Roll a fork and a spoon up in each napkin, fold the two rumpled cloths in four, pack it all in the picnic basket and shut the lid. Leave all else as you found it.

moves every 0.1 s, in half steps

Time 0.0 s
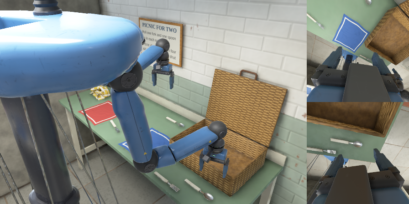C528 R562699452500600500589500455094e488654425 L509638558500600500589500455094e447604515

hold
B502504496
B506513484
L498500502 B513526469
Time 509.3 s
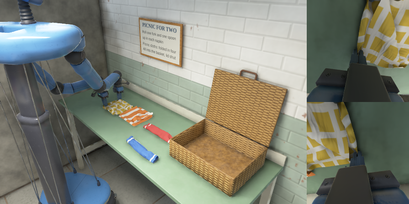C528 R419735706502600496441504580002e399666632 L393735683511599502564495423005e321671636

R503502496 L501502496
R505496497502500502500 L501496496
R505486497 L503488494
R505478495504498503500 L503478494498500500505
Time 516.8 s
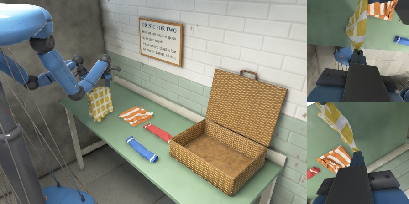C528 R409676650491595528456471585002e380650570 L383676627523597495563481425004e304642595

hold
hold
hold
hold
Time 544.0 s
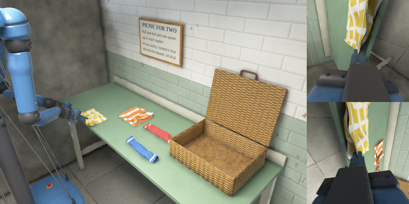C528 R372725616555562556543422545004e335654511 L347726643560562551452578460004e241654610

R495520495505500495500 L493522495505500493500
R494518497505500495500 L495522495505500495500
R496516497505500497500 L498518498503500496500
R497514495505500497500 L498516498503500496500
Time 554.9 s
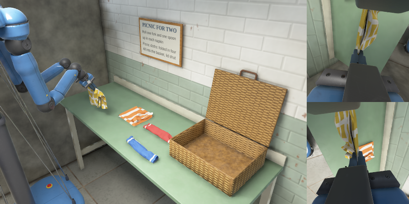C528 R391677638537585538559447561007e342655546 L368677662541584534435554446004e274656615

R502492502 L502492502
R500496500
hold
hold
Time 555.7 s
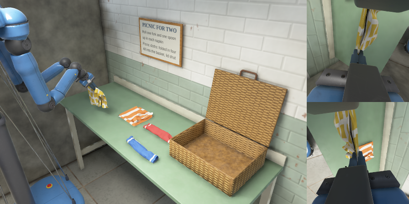C528 R391676638537585538559447561007e342655546 L368676663541584534435554446004e275656615

hold
hold
hold
hold
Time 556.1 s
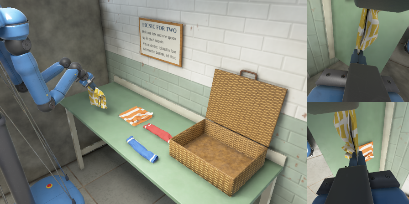C528 R391676638537585538559447561007e342655546 L368676663541584534435554446004e275656615

hold
hold
hold
hold
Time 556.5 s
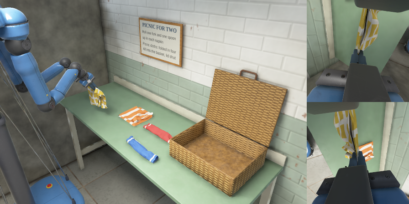C528 R391676638537585538559447561007e342655546 L368676663541584534435554446004e275656615

hold
hold
hold
hold
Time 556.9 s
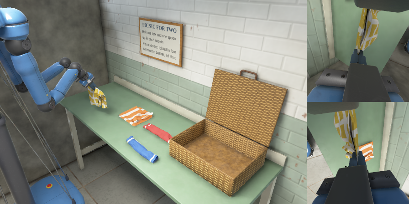C528 R391676638537585538559447561007e342655546 L368676663541584534435554446004e275656615

hold
R503502505 L503502507
R508504511 L508504513
R517508523 L517506523
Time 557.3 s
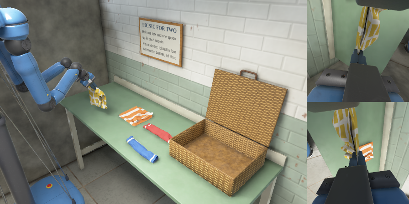C528 R392677640537585538559447561007e343655547 L369677665541584534435554446004e276655616

R525512534 L526512532500500502500
R532514541 L532516541
R536516546 L535516548
R535516548 L537516548
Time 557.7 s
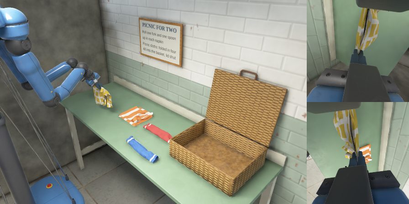C528 R400680650537585538559447561007e347653555 L377680674541585534435553446004e283654620

R533516547 L535516548
R530520541 L530520541
R524522532500500498500 L524524532
R515528520 L515528520
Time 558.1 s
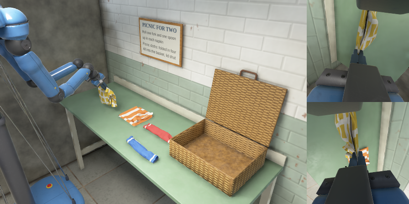C528 R406685658537585538559447561007e351650564 L383685683541585534435553446004e290651625

R505532509502500498500 L504530511503500496500
R496534497505500497500 L494534497505500495500
R486536488505500495500 L486536488
R479534481505500495500 L479534481505500495500
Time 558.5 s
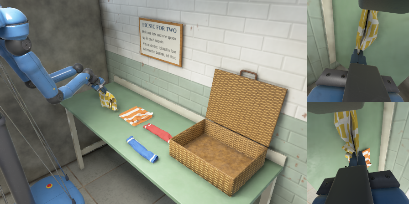C528 R405694657540582540557443559007e349651561 L382693682543583536436556447004e287652624

R475530476505500495500 L473532476505500493500
R472530474505500495500 L472530474505500495500
R470530471507500495500 L470530471505500495500
R470530471507500495500 L470530471505500493500
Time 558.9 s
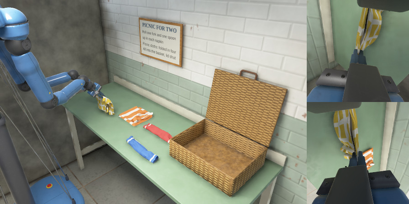C528 R398700651543579544555438556007e344654552 L375701676547579539439562450004e277655618

R470530471505500493500 L470530471505500495500
R470530471505500493500 L470530471505500495500
R468532473507500495500 L470532471505500493500
R470532473507500495500 L470532473505500493500
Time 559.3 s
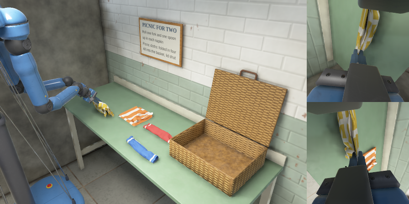C528 R391708645547574548552433553007e340656543 L369707670551575543443567452004e267656613

R470532471505498495500 L470532473505500495500
R470532471505498495500 L470532471505500495500
R472532474507500495500 L470532471505500493500
R472532474507500495500 L470532473505500493500
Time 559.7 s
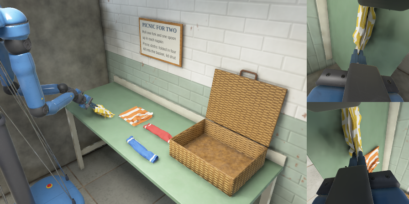C528 R386714640549571551549429551007e337657534 L363714664554571545446571455004e258656609

R470532471505500495500 L470532473505500495500
R470532471505500495500 L472530474505500495500
R472530474507500495500 L472530474505500493500
R474528474507500495500 L472528474505500493500
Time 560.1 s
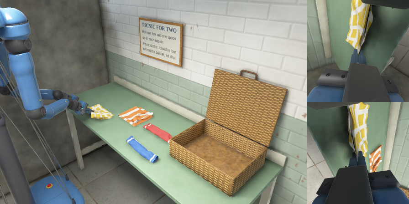C528 R378722633552566554546425547007e335656527 L356722657558566548450575458004e251656607

R473524476505500495500 L472526474505500495500
R473524476505500495500 L473524476505500495500
R475520476505500495500 L475520478
R475518476505500495500 L477518478503500496500
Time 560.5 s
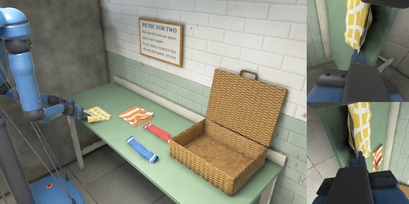C528 R373727627555561556543421544007e336656523 L350727652560562550452578460004e245655606

R477518478505500497500 L477518478505500495500
R477518478505500497500 L475518478505500495500
R477518478505500495500 L477518478503500494500
R479516481 L481516481503500494500
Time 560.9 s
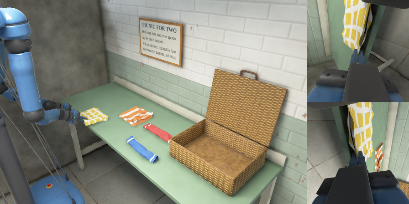C528 R367731623557558558540418542007e337656520 L345731647563558552455581463004e241654607

R482512485503500496500 L482512485503500496500
R489508490 L487508490502500498500
R493506493 L493504493
L497502495
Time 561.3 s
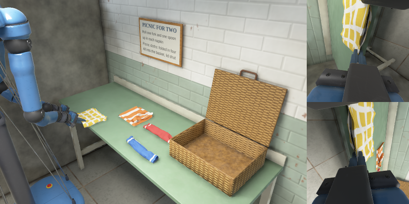C528 R365733621558556559539417541007e337656519 L342732645563557553456582464004e240654609

hold
hold
R500498500502500500511
hold
hold
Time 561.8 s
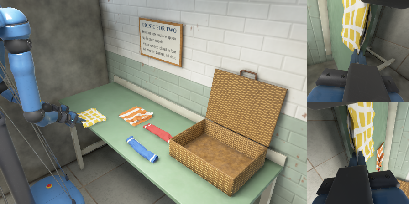C528 R365733621558556559539417540007e338656519 L342732645563557553456582464004e240654609

hold
hold
hold
hold
hold
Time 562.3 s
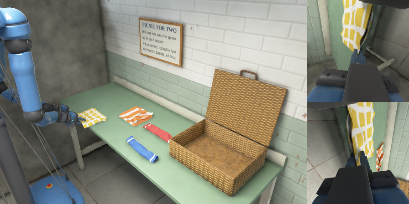C528 R365733621558556559539417540018e338656519 L342732645563557553456582464004e240654609

R503500496
R507500493
R510500489 L500500500
R513498484
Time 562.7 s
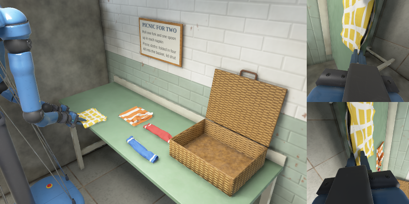C528 R367733619558556559539417540018e337655518 L342733645563557553456582464004e240654609

R515498482
R514498484
R514498484
R514498484
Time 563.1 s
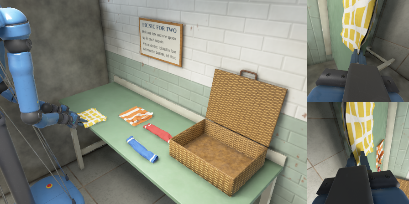C528 R370732615558556559539417540018e336655514 L342732645563557553456582464004e240654609

R516498484
R514498484
R510500487
R507500493
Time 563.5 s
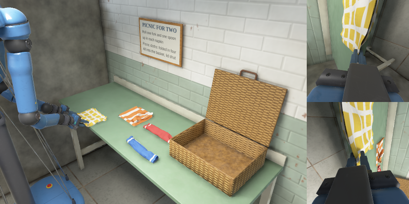C528 R373732612558556560539417540018e335654511 L342732645563557553456582464004e240654609

hold
hold
R500498500
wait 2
R500500500498500500497
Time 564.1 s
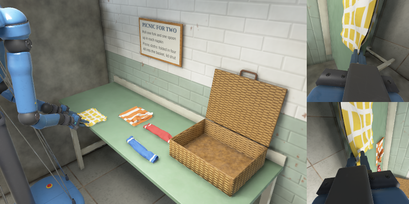C528 R373732612558556559539417540018e335654511 L342732645563557553456582464004e240654609

hold
hold
R500500500500500500497
hold
